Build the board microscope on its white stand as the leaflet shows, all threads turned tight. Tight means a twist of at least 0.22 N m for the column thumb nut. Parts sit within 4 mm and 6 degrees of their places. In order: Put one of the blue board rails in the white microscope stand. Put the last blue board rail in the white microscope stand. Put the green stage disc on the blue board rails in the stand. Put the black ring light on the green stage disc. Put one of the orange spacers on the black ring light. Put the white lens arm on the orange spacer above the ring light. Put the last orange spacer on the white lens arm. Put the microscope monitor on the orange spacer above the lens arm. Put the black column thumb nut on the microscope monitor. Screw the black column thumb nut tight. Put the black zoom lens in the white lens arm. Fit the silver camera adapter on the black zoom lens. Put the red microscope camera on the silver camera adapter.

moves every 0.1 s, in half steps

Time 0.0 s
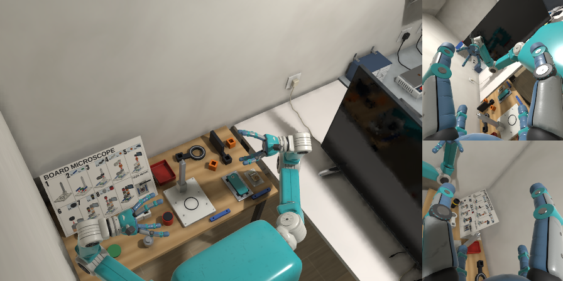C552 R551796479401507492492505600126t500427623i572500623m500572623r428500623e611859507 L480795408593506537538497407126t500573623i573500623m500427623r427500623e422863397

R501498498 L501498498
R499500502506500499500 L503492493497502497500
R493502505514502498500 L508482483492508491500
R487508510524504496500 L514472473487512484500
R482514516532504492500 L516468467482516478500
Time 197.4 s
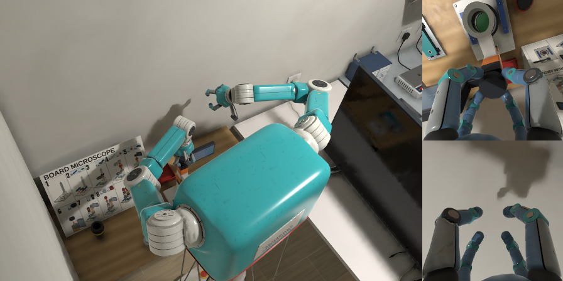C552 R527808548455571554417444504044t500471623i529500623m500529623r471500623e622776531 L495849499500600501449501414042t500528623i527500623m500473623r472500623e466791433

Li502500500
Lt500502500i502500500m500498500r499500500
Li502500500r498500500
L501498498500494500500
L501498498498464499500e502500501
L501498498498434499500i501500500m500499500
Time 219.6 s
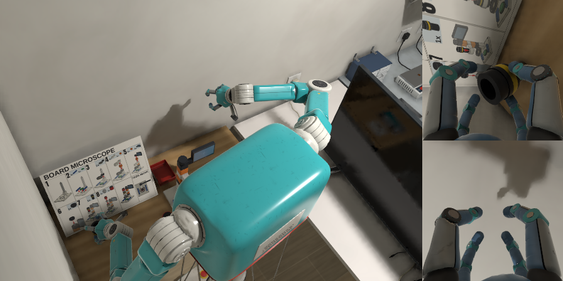C552 R527808548455571554417444504044t500471623i529500623m500529623r471500623e622776531 L413891439443571542582550528064t500539623i538500623m500462623r461500623e460822354

hold
hold
hold
Lt500495500i495500500m500505500r505500500
hold
Lt500495500i495500500m500505500
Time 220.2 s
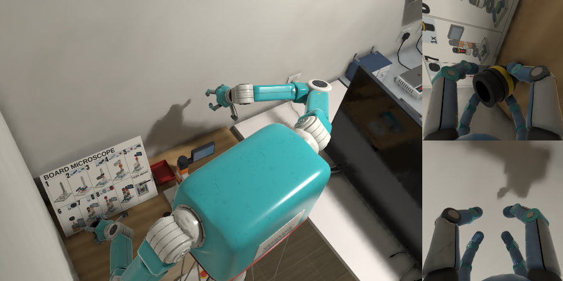C552 R527808548455571554417444504044t500471623i529500623m500529623r471500623e622776531 L413892439443571542582550528057t500536623i535500623m500465623r464500623e460822354

Lt500501500i495500500m500505500r499500500
Li495500500m500505500r499500500
Li494500500m500505500
Li499500500m500505500
Lt500495499i494500498m500506498r506500499
Lt500490498i487500496m500512496r513500497
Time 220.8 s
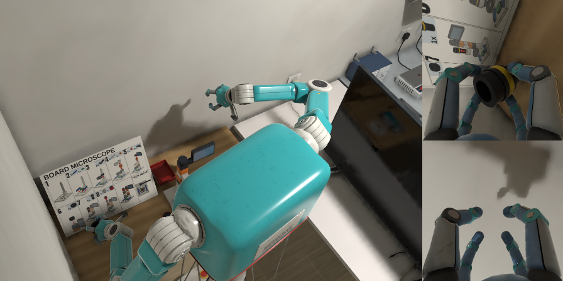C552 R527808548455571554417444504044t500471623i529500623m500529623r471500623e622776531 L413892439443571542582550528054t500537623i531500624m500470624r464500623e460822354

Lt500486496i482500493m500517493r518500495
Lm500516494
Lt500488497
hold
Li484500495
hold
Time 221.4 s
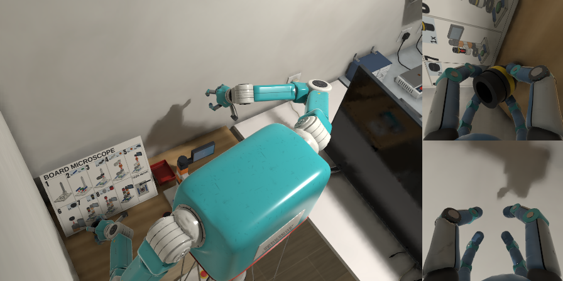C552 R527808548455571554417444504044t500471623i529500623m500529623r471500623e622776531 L413892439443571542582550528050t500535623i529500623m500471622r466500623e460822354

L500486500
L502468501500502500500
L518458512497508500500
L546454529493518502500
L567452541490524502500
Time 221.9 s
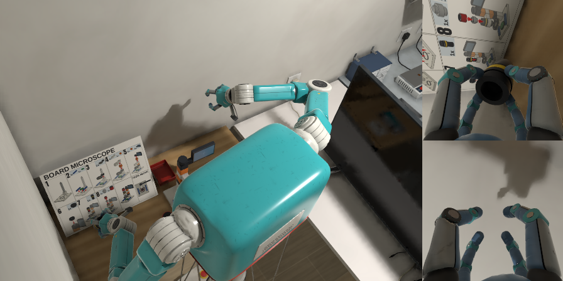C552 R527808548455571554417444504044t500471623i529500623m500529623r471500623e622776531 L420883444446572544584551518044t500532622i526500622m500475622r468500622e458820353

L577450544489528501500e483494515
L580450544490530500500e481494518
L579448543492530501500i488499495m500511496e484496520
L580448538492530501500e487496523
L581444537493530499500e487496526
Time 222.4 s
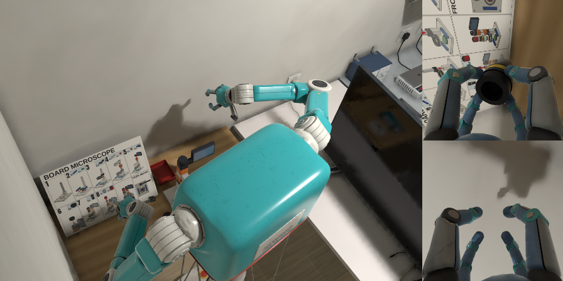C552 R527808548455571554417444504044t500471623i529500623m500529623r471500623e622776531 L442871456459576550585552489044t500532622i526500622m500475622r468500622e454819358

L580444534496530499500e487496528
L580444531496530499500e488496531
L581444530497530497500e492498535
L583446528498530496500e494498539
L584448527498530496500e496498540
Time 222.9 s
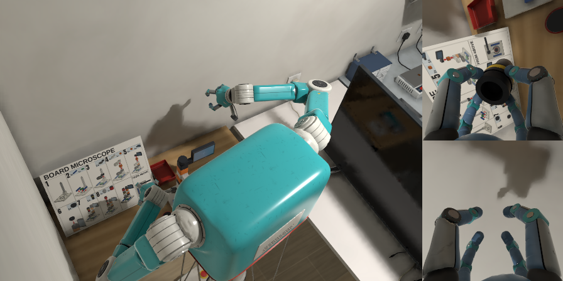C552 R527808548455571554417444504044t500471623i529500623m500529623r471500623e622776531 L464857465477579557579549464044t500532622i526500622m500475622r468500622e451818367

L584448527500530497500e499500546
L585452528503530497500e504500547
L588458528504532495500
L593464528505532494500i489499496m500511497r514499496
L594474527506532492500
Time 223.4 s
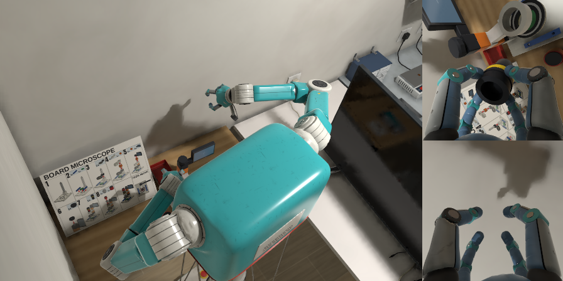C552 R527808548455571554417444504044t500471623i529500623m500529623r471500623e622776531 L489846473498578562568547443044t500532622i526500622m500474622r468500622e453819379

L593484528506530492500
L587494529508528493500e519500541
L568506524507522495500e513500528
L537520512505512497500e511504509
L516520503504506498500
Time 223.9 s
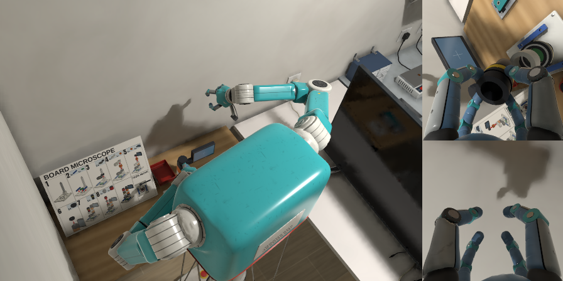C552 R527808548455571554417444504044t500471623i529500623m500529623r471500623e622776531 L507849480514575565558548434044t500532622i526500622m500475622r468500622e458819387

L504510498i489499496m499511496r514499496
L501500498500500500500i489499496m499511496r514499496
Li489499496m499511496r514499495
Li489499496m499511496r514499495
L498486499497500500500i489499496m499511496r514499495
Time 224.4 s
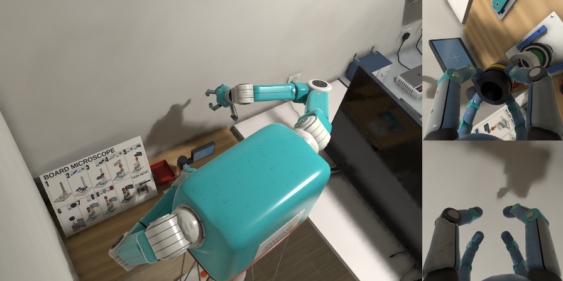C552 R527808548455571554417444504044t500471623i529500623m500529623r471500623e622776531 L507849480514575565558547433044t500532622i526500622m500475622r468500622e458820387

L497468497492500504500i489499496m499511496r514499496
L498454499483500505500i489498496m499511496r514498496
L500446500475500506500t500491497i489498496m499511496r514498496
L500454500469500506500i489498496m499510496r514498495
L502478501468500505500i489498496m499511496r514498495
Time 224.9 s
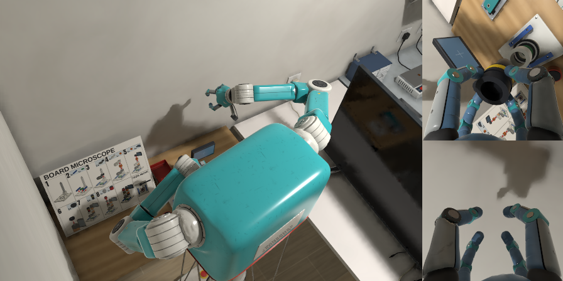C552 R527808548455571554417444504044t500471623i529500623m500529623r471500623e622776531 L506839479511587548556535425044t500532622i526500622m500474622r468500622e457815399

L502506504466500504500i489498496m499511496r514498495
L504530508468500505500i489498496m499511496r514498495
L507540508476502504500i489498496m499511496r514498495
L505538504487502503500i489498496m499511496r514498495
L503526500i489498496m499511496r514498495
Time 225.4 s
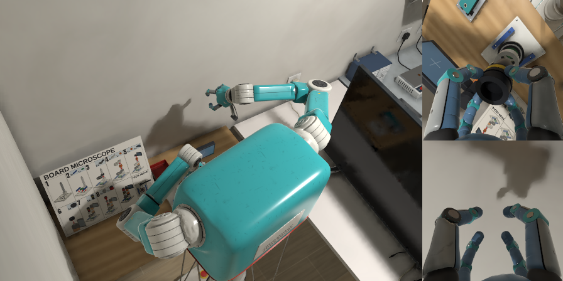C552 R527808548455571554417444504044t500471623i529500623m500529623r471500623e622776531 L507848481508596528555520419044t500532622i526500622m500474622r468500622e462812408

Li489498496m499511496r514498495
Li489498496m499510496r514498495
Li489498496m499510496r514498495
Li489498496m499510496r514498495
L498500499t500492497i487500495m500512495r513500496
L498504499
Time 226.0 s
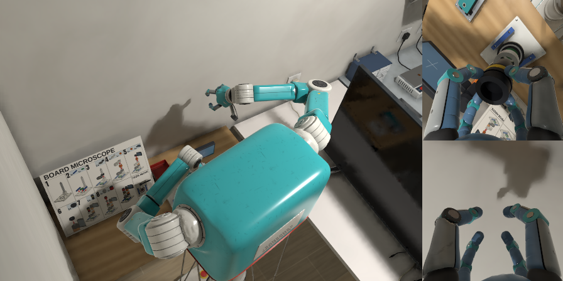C552 R527808548455571554417444504044t500471623i529500623m500529623r471500623e622776531 L507849481508595529555520419044t500532622i526500622m500474622r468500622e462813408

L501506498
L501506498
L501506498
L501508498
L501508498
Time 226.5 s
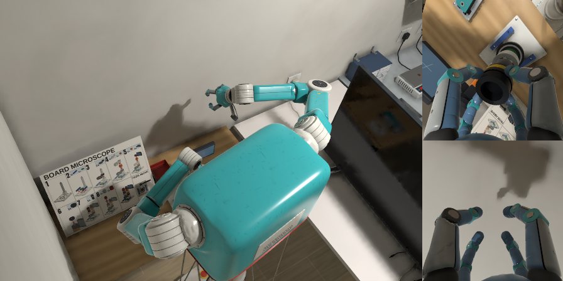C552 R527808548455571554417444504044t500471623i529500623m500529623r471500623e622776531 L507852481508595529555520419044t500532622i526500622m500475622r468500622e463814407

L500506500
L500506500
L501508498
hold
L500500500
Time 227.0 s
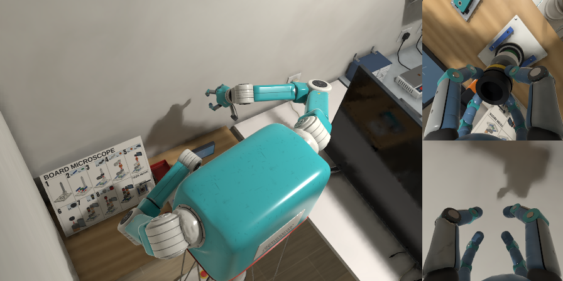C552 R527808548455571554417444504044t500471623i529500623m500529623r471500623e622776531 L507854481508595529555520419044t500532622i526500622m500475622r468500622e463814406

hold
hold
hold
L501502498
L503512497
L503524497
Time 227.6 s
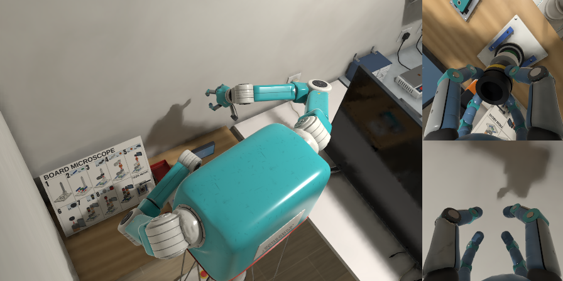C552 R527808548455571554417444504044t500471623i529500623m500529623r471500623e622776531 L507856481508595529555520419044t500532622i526500622m500475622r468500622e463815406

L501530498
L501528498
L501518498
L501510498
hold
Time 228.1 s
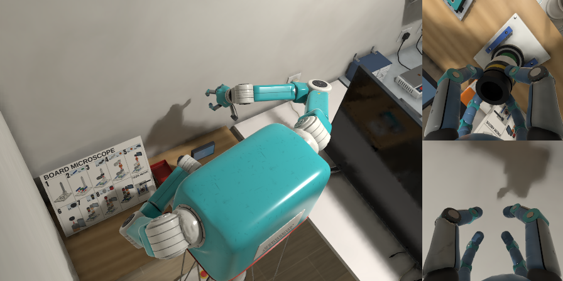C552 R527808548455571554417444504044t500471623i529500623m500529623r471500623e622776531 L507863480508595529555520419044t500532622i526500622m500475622r468500622e465816404

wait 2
Lt500496499i494500498m500506498r507500498
Lt500501500i499500500m500501500r501500500
Lt500502500i501500500m500499500r499500500
Lt500503500i503500500m500497500r497500500
Lt500503500i504500500m500496500r497500500
Lt500505500i510500500m500491500r495500500
Lt500503501m500491501r497500501
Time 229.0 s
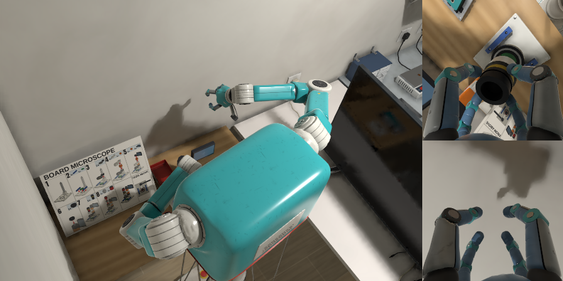C552 R527808548455571554417444504044t500471623i529500623m500529623r471500623e622776531 L507863480508595529555520419053t500536622i531500622m500470622r464500622e465816404

Li507500501m500492501r497500501
hold
hold
L500488497i501500500
L500468497t500501500m500499500
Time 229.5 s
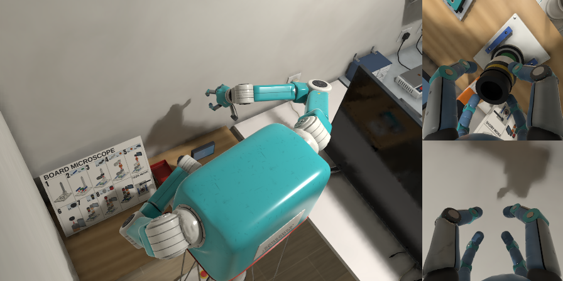C552 R527808548455571554417444504044t500471623i529500623m500529623r471500623e622776531 L507862480508595529555520419063t500538623i538500623m500462623r462500623e464816404

L493452487501496498500
L479444462503488497500
L464452440504482495500t500499500i498500500m500502500r502500500
L449468423502476494500t500494500i492500499m500508499r508500499
L442492420501472496500t500499500i498500500m500502500r502500500
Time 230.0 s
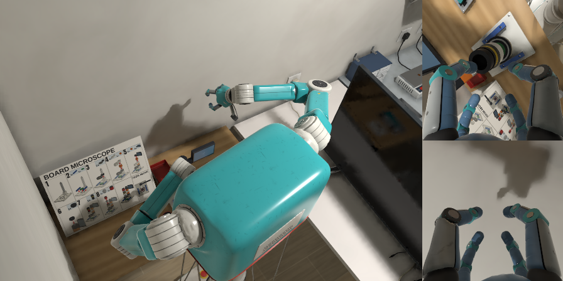C552 R527808548454571554417444504044t500471623i529500623m500529623r471500623e622776531 L500851469508594532565520427061t500537623i537500623m500464623r463500623e458818393

L438516424499468502500t500494499i492500498m500508498r509500498e472510411
L439536433496468505500t500499500i501500500m500499500r499500500
L441554439495470506500
L444564445497470507500m500497501r497500501
L449570449498470506500
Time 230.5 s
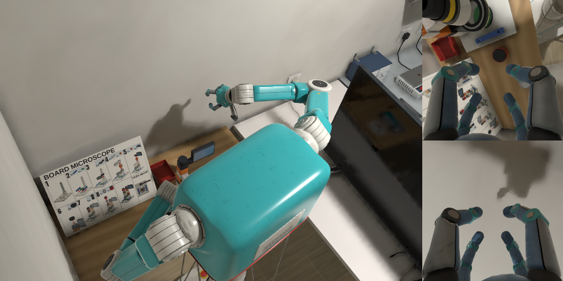C552 R527808548455571554417444504044t500471623i529500623m500529623r471500623e622776531 L483862450495595530583521448055t500534623i534500623m500466623r466500623e454820370

L452572448499470504500
L454570445502472504500e508498429
L454568442503472503500e507494431
L457566442504474501500
L466554450506478499500
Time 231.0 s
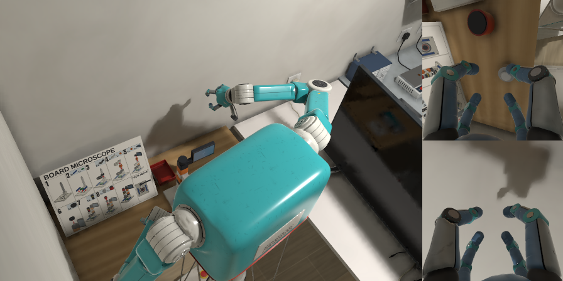C552 R527808548455571554417444504044t500471623i529500623m500529623r471500623e622776531 L470881435484594529593524472056t500534623i535500623m500465623r465500623e457820351

L476536463504484498500
L485520477503490500500
hold
hold
hold
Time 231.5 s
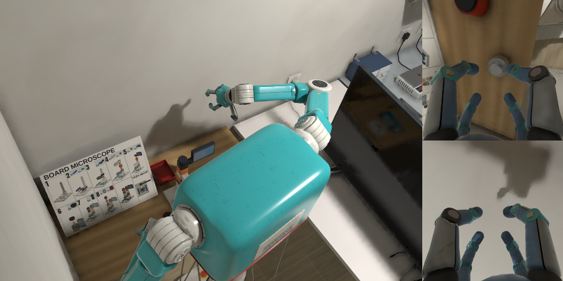C552 R527808548455571554417444504044t500471623i529500623m500529623r471500623e622776531 L466887429482594530595524480056t500534623i535500623m500465623r465500623e459819345

L498516506
L494536511
L493554512
L494562511e509512528
L498554506
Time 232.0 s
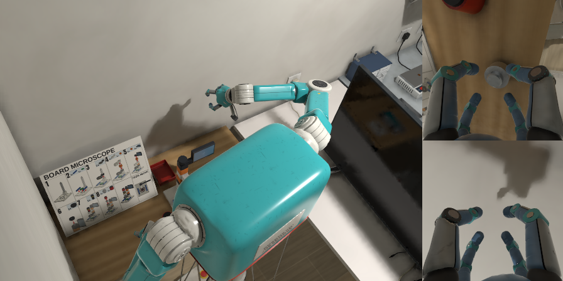C552 R527808548455571554417444504044t500471623i529500623m500529623r471500623e622776531 L464898432482594530595524480056t500534623i535500623m500465623r465500623e461821350

L500536500
L501516498
L501504498
hold
hold
Lt500496500i497500500m500504500r504500500
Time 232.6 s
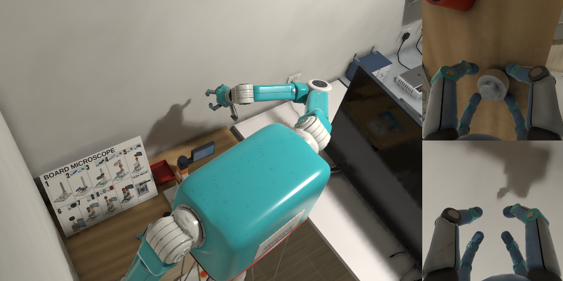C552 R527808548455571554417444504044t500471623i529500623m500529623r471500623e622776531 L464903432482594530595524480056t500534623i535500623m500465623r465500623e462822352

Lt500495500i496500500m500505500r505500500
Lr505500500
Lt500495500i496500500m500505500r505500500
Lt500495500i496500500m500504500r505500500
Lt500495500m500504500r505500500
Lt500495500i496500500m500504500r505500500
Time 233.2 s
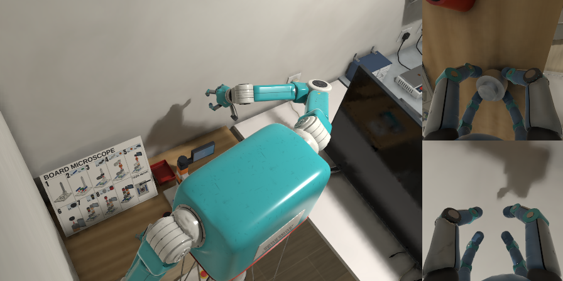C552 R527808548455571554417444504044t500471623i529500623m500529623r471500623e622776531 L464903432482594530595524480041t500526623i528500623m500472623r473500623e462822352

Lt500501500i496500501m500499500r501500500
Li499500501
Lt500495498i495500498m500507498r507500497
Lt500489496i488500495m500514495r514500495
Lt500486495i484500493m500519493r519500492
Lt500489496i487500495m500514495r515500494
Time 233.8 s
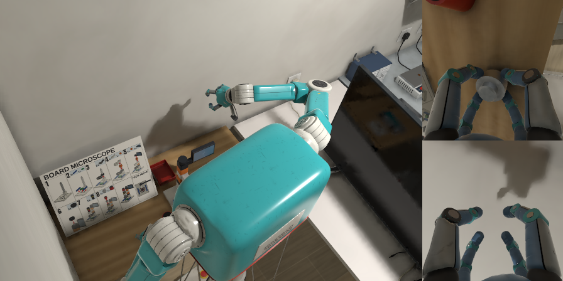C552 R527808548455571554417444504044t500471623i529500623m500529623r471500623e622776531 L464903432482594530595524480038t500525623i526500622m500474622r475500623e462822352

Lt500492498i490500497m500511497r512500496
Lt500492497
hold
hold
L500478500
L502458504498502499500
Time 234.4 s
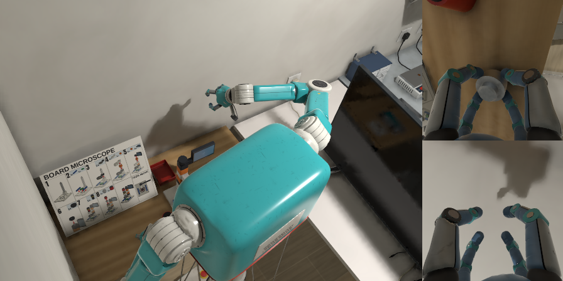C552 R527808548455571554417444504044t500471623i529500623m500529623r471500623e622776531 L464902432482594530595524480038t500525623i526500623m500473623r475500623e462822351

L508440519497510500500
L517426537496516502500t500491496m500513495r513500495
L528420548496520502500t500490496i488500495m500514494r515500494e472494541
L537420550497524500500t500489496i486500495m500516494r516500494
L541422551496524499500t500488495i485500494m500516494r517500493
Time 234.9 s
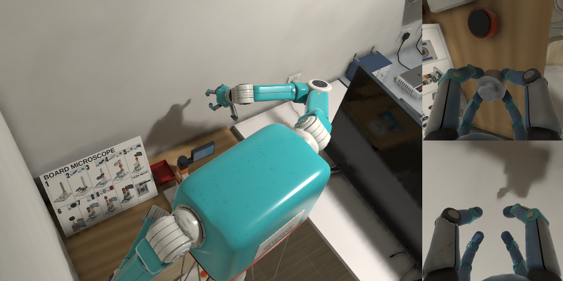C552 R527808548455571554417444504044t500471623i529500623m500529623r471500623e622776531 L470883442486595529591524465038t500525623i526500622m500474622r475500623e456820359

L547424550496524499500i486500495
L549426550497524500500
L549428550497524500500
L552430550497524500500e500494577
L555432550497524500500e502490581
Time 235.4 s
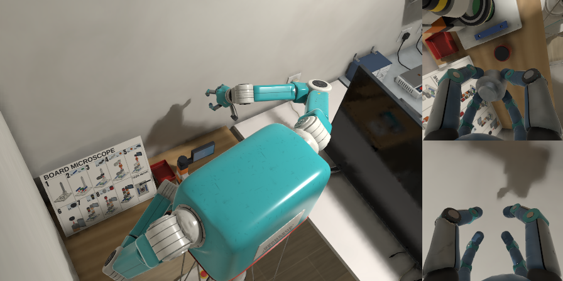C552 R527808548455571554417444504044t500471623i529500623m500529623r471500623e622776531 L483864456493596529580522445037t500525623i526500622m500474622r475500623e455820377

L558434552500524500500
L560436553500526500500
L561442555498526499500
L563450556500528497500
L557470556501528496500
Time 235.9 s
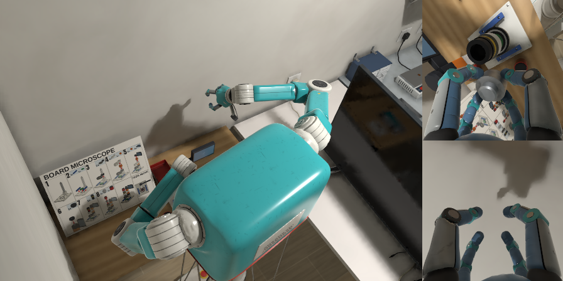C552 R527808548455571554417444504044t500471623i529500623m500529623r471500623e622776531 L500848472501596528565521427037t500525623i526500622m500474622r475500623e460816400

L550492553501528496500
L531514535503518497500
L512524514501508498500
L502518501
hold
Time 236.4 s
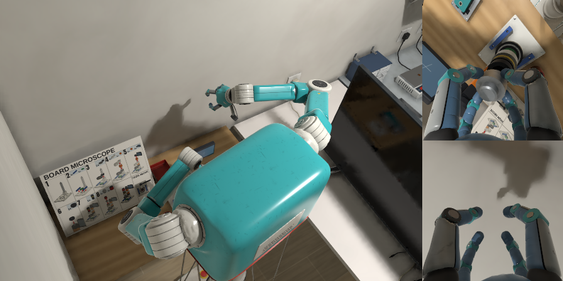C552 R527808548455571554417444504044t500471623i529500623m500529623r471500623e622776531 L507851480507596528554520418037t500525623i526500622m500474622r475500623e463814407

hold
hold
L501498498
L501502498499500502500
L501504498
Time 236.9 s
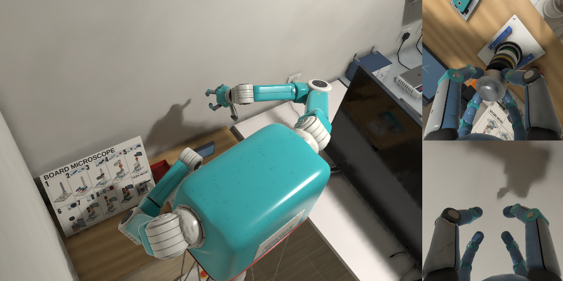C552 R527808548455571554417444504044t500471623i529500623m500529623r471500623e622776531 L507852480507596527554520418037t500525623i526500622m500474622r475500623e463814407

L500504500499500502500
L500506500499500502500
L503506500
L501506498
L501508498
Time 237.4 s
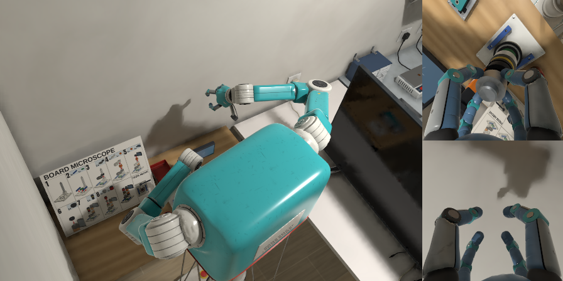C552 R527808548455571554417444504044t500471623i529500623m500529623r471500623e622776531 L507854480506596527554520418037t500525623i526500622m500474622r475500623e464814407

L501512498
L500512500
L498514499
L498514499
L502494501
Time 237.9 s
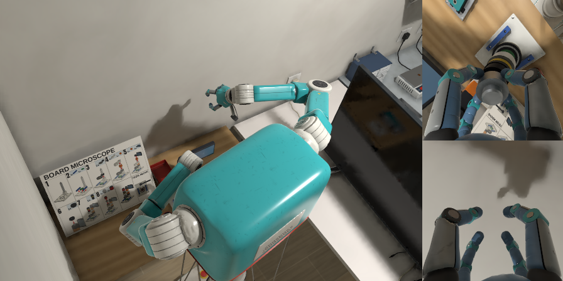C552 R527808547455571554417444504044t500471623i529500623m500529623r471500623e622776531 L507856480506596527554520418036t500525623i525500622m500475622r476500622e464815406

hold
hold
hold
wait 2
L501500498
L501502498
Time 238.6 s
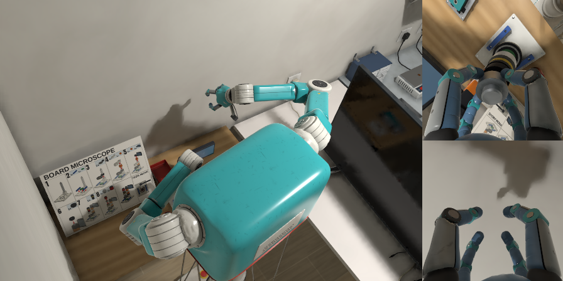C552 R527808548455571554417444504044t500471623i529500623m500529623r471500623e622776531 L507855480506596527554519418036t500525623i526500622m500475622r476500622e464815406

L501504498
L501508498
L501510498
L500510497
L500496500500500500500
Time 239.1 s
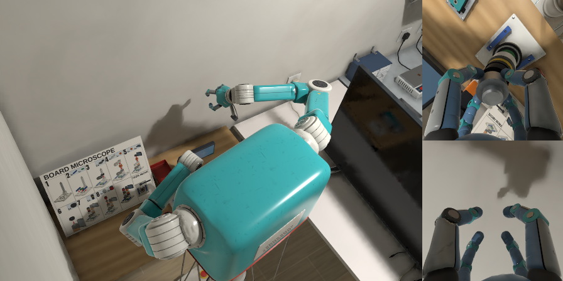C552 R527808547455571554417444504044t500471623i529500623m500529623r471500623e622776531 L507856480506596527554520418036t500525623i525500622m500475622r476500622e464815406

hold
hold
hold
hold
hold
L501500498
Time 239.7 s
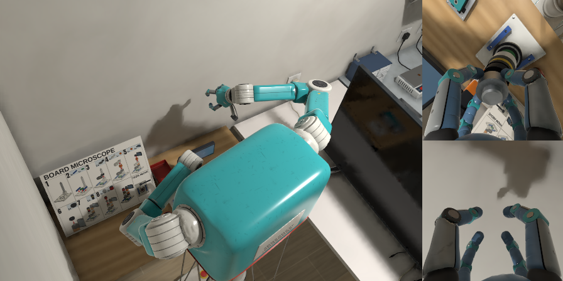C552 R527808548455571554417444504044t500471623i529500623m500529623r471500623e622776531 L507856480506596527554520418036t500525623i526500622m500475622r476500622e464815406

L501502498499500502500
L501504498
L501506498
L501510498
L501512498
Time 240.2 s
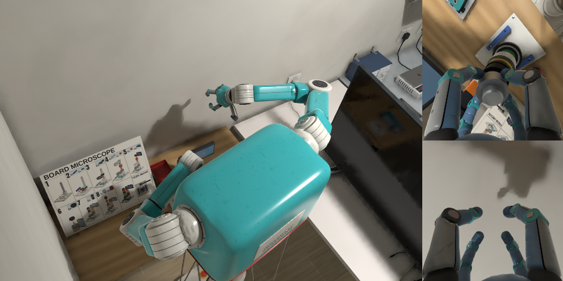C552 R527808547455571554417444504044t500471623i529500623m500529623r471500623e622776531 L507856480506596528554520418036t500524623i525500622m500475622r476500622e465815406

L500498500500500500500
hold
hold
hold
hold
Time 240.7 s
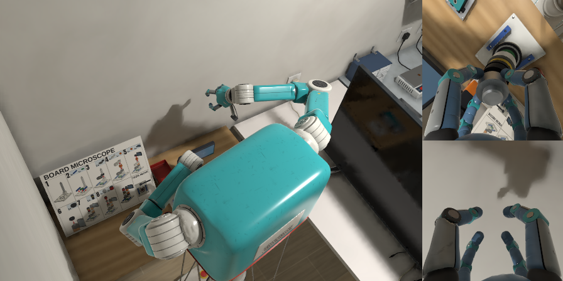C552 R527808548455571554417444504044t500471623i529500623m500529623r471500623e622776531 L507856480506596527554520418036t500524623i526500622m500475622r476500622e465815406

L502490501
L502482501
L501480498
L501482498
L501488498
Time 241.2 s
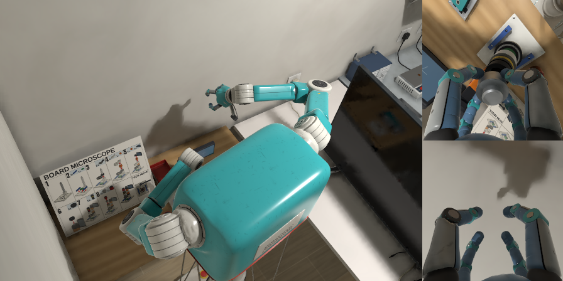C552 R527808548455571554417444504044t500471623i529500623m500529623r471500623e622776531 L507852480506596528554520418036t500524623i526500622m500475622r476500622e464814407

hold
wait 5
L500498497
hold
hold
hold
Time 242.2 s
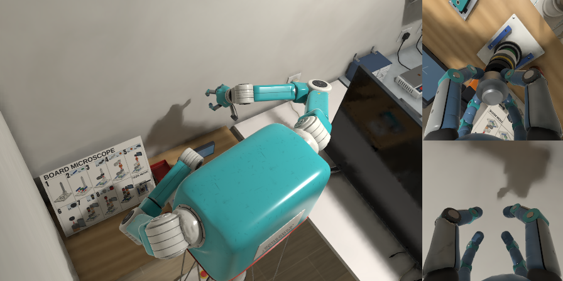C552 R527808548455571554417444504044t500471623i529500623m500529623r471500623e622776531 L507852480506596527554520418036t500524623i526500622m500475622r476500622e464814407

L502498501494500501500
L502500501487500503500
L502500504479500504500
L502502504473500504500
L502502504472500506500
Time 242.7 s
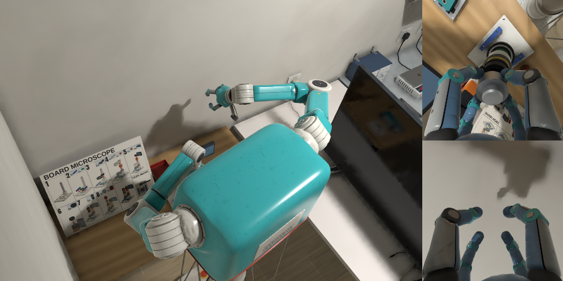C552 R527808548455571554417444504044t500471623i529500623m500529623r471500623e622776531 L507853480503599511554507416036t500524623i526500622m500475622r476500622e467812413

L500502503473498504500
L500500503479498504500
L502500501485500503500
hold
hold
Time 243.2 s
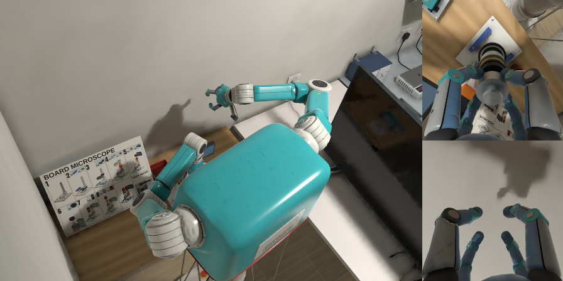C552 R527808548455571554417444504044t500471623i529500623m500529623r471500623e622776531 L507854481501600496554496416036t500524623i526500622m500475622r476500622e472808420

hold
L501500498
L501504498
L501506498
L498508499
L500510500
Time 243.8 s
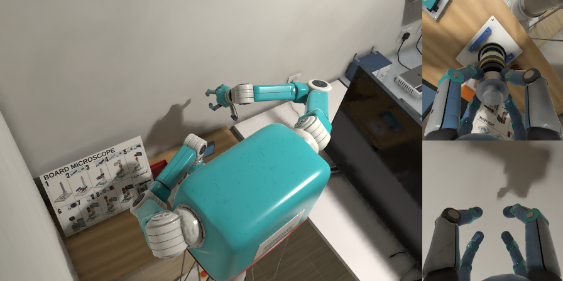C552 R527808548455571554417444504044t500471623i529500623m500529623r471500623e622776531 L507855480501600496554496416036t500525623i526500622m500475622r476500622e472808420

L500510500
L501508498
L501508498
L500508500
hold
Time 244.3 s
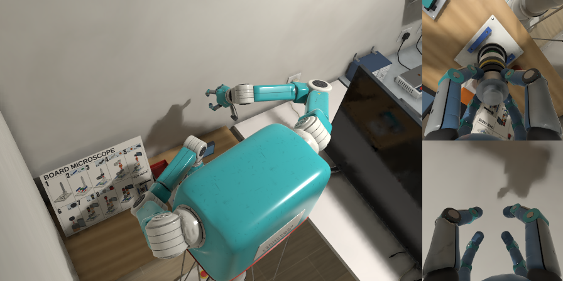C552 R527807547455571554417444504044t500471623i529500623m500529623r471500623e622776531 L507858480501600496554497416036t500525623i526500622m500475622r476500622e472808419

L500498500
hold
hold
hold
hold
